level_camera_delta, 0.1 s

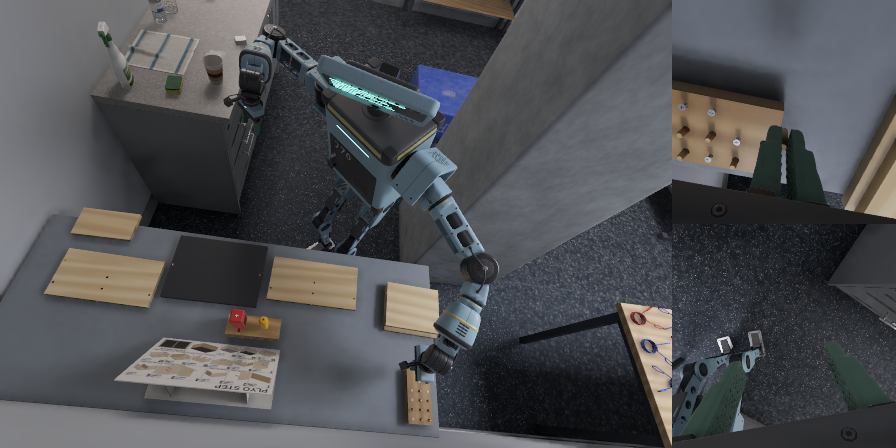R -193 981 961, -6 100 -5, -65 0 76, 70. L 472 1207 106, 1 100 0, 9 0 100, 6. Base. Camera 2058, 13 87 48, 99 -15 0

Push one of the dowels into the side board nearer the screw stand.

R500500500 L454500524500500500494 B500500500
